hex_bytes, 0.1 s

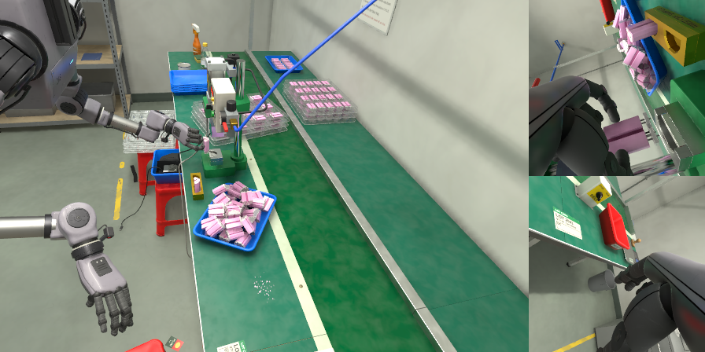R -300 741 406, -11 90 -43, 87 -12 -47, 96, tips 15 -12 123, 26 105 124, 5 106 125, -16 106 122, -40 102 103. L -189 767 1183, 93 30 23, -28 12 95, 22, tips 16 -20 108, 23 -71 110, 5 -45 63, -12 -43 56, -28 -40 51. Base. Camera 912, 5 61 79, 100 -8 0

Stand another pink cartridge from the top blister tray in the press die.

80080080080080080000080080080080080080080080080080080080080080080080F8028698127EC805ECB800800800800800800800800800800800800800800800800800800
